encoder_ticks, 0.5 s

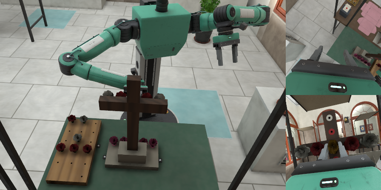R joints 75 61 -94 122 -41 -89 102, 635 -342 1196, 85 -32 42, -35 -94 0, 33. L joints 116 29 -87 97 -94 94 72, 631 99 1303, 50 4 -87, 9 -100 0, 72. Torso joints 677. Base. Camera 1352 -564 1845, -72 26 -65, 31 95 4
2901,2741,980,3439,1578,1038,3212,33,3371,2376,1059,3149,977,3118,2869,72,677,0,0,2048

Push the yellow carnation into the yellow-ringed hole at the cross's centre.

2899,2738,986,3417,1583,1056,3220,27,3369,2374,1058,3143,976,3116,2865,72,677,0,0,2048
